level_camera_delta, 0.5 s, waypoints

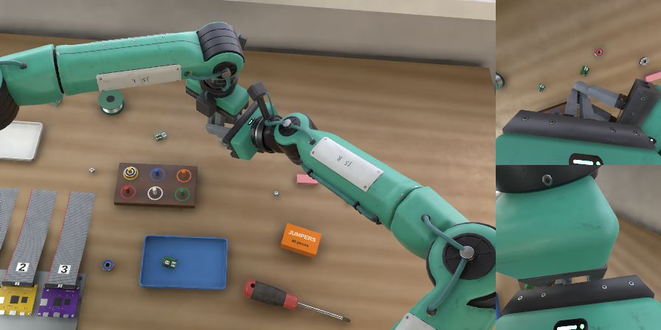R -4 874 559, -69 54 48, 56 -1 83, 24. L -7 868 559, -2 100 -1, 83 1 -56, 7. Base. Camera 966, 6 88 47, 100 -6 0

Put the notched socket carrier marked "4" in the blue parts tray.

R500496500501500501476 L500503500500500500493 B500500500
